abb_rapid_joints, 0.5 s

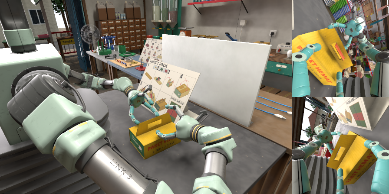R joints 35 56 -45 103 -66 67 -90, 436 -149 130, 1 96 -27, -10 -27 -96, 115, tips 0 -62 146, 60 40 145, -54 31 146. L joints 44 40 -63 117 -92 39 -50, 404 -39 128, 3 -96 -27, 6 -27 96, 110, tips 0 62 147, 54 -31 147, -54 -35 146. Torso joints 367. Base. Camera 71 -599 532, 45 78 -44, 85 -52 -4
T_ROB_R: MoveAbsJ [35.0,56.5,-44.8,102.5,-65.6,66.9,-90.4], vmax, fine, tool0;
T_ROB_R: g_MoveTo 115.2;
T_ROB_R: Set_thumb [0.0,-62.2,146.5];
T_ROB_R: Set_index [60.5,40.1,144.9];
T_ROB_R: Set_middle [-53.9,31.0,146.3];
T_ROB_L: MoveAbsJ [43.7,39.9,-62.8,117.0,-92.2,39.0,-49.6], vmax, fine, tool0;
T_ROB_L: g_MoveTo 110.0;
T_ROB_L: Set_thumb [0.0,62.2,146.9];
T_ROB_L: Set_index [53.9,-31.4,146.6];
T_ROB_L: Set_middle [-53.9,-35.1,146.4];
Set_torso [366.5];
Set_base [0.0,0.0,0.0];

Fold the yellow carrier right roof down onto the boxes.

T_ROB_R: MoveAbsJ [26.8,66.7,-36.9,103.1,-57.0,63.9,-93.7], vmax, fine, tool0;
T_ROB_R: g_MoveTo 109.6;
T_ROB_R: Set_thumb [0.0,-62.4,146.5];
T_ROB_R: Set_index [54.3,31.9,146.1];
T_ROB_R: Set_middle [-54.2,31.2,146.3];
T_ROB_L: MoveAbsJ [38.5,52.4,-56.5,124.3,-89.4,34.2,-44.1], vmax, fine, tool0;
T_ROB_L: g_MoveTo 109.2;
T_ROB_L: Set_thumb [0.0,62.3,147.1];
T_ROB_L: Set_index [54.5,-31.6,146.8];
T_ROB_L: Set_middle [-54.0,-32.2,146.9];
Set_base [0.0,0.2,0.0];
